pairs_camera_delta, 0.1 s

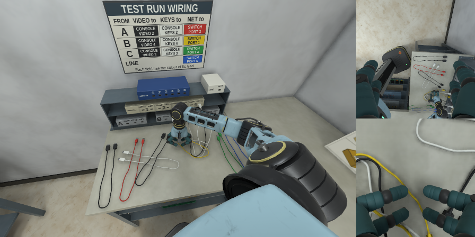R 6 144 724, 0 80 60, -100 0 0, 18, tips 19 -17 109, 19 17 109, -19 17 109, -19 -17 109. L -494 -19 121, 0 71 71, -22 -69 69, 112, tips 19 66 131, 19 -66 131, -19 -66 131, -19 66 131. Base. Head -38 45. Camera 647, 0 -71 -71

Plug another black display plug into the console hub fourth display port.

R: position x=+0 y=+2 z=+1 rotation rx=+0.2 ry=-0.1 rz=+0.1 grip=-1 thumb thumb_x=+0 thumb_y=+0 thumb_z=+0 index index_x=+0 index_y=+0 index_z=+0 middle middle_x=+0 middle_y=+0 middle_z=+0 ring ring_x=+0 ring_y=+0 ring_z=+0 | L: position x=+0 y=+0 z=+0 | base forward=+0 left=+0 turn_left=+0.0
